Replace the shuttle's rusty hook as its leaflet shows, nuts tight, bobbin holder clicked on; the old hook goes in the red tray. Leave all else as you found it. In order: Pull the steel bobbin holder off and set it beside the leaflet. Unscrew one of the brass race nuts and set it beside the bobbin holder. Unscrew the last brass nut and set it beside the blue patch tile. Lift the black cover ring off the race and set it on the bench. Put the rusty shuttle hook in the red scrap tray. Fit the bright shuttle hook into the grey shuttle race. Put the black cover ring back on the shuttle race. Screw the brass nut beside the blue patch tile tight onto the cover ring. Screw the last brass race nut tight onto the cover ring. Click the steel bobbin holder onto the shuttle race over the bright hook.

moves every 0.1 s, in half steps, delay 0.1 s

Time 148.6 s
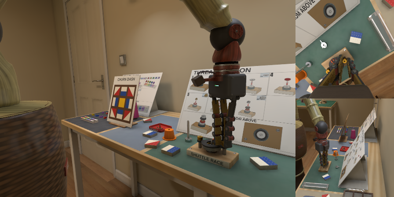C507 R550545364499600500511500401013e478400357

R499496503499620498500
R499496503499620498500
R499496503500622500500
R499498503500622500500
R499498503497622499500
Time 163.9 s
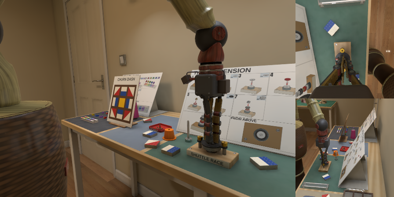C507 R543544370500600500429500429002e473396360

hold
hold
hold
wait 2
R497496499
R497474499
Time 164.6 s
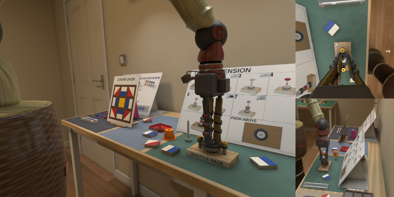C507 R543544370500600500429500429018e473396360

R497450499
R495426497
R487414498500500500540
R480406498500500500540
R473408496501500502540
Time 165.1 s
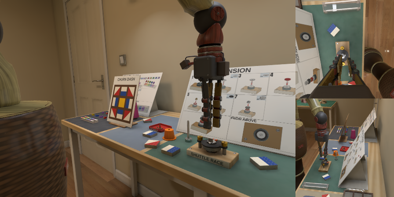C507 R542530370501600500429500429018e466388359

R473424496501500502540
R480446496501500502540
R489470498501500502540
R496490499501500502540
R497498499500500500540
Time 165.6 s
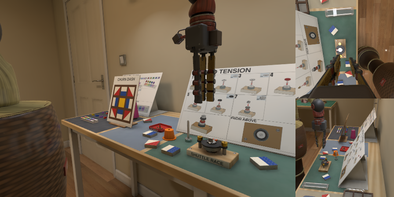C507 R536513369500600500429500429036e455379357

R497498499500500500540
R497496499
hold
hold
hold
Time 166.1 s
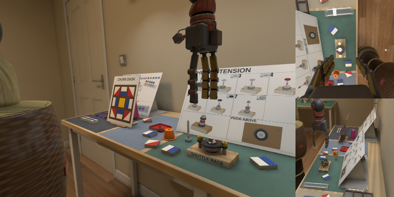C507 R536514369500600501429500429080e455379357

hold
hold
hold
hold
hold
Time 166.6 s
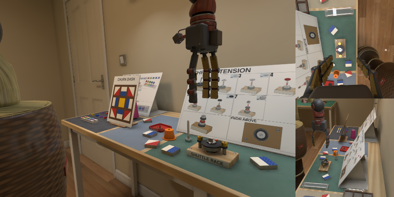C507 R537514369500600500429500429084e455379357

hold
hold
hold
hold
hold
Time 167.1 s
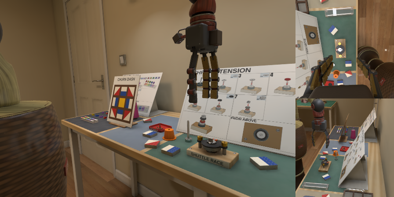C507 R537514369500600500429500429084e455379357

done
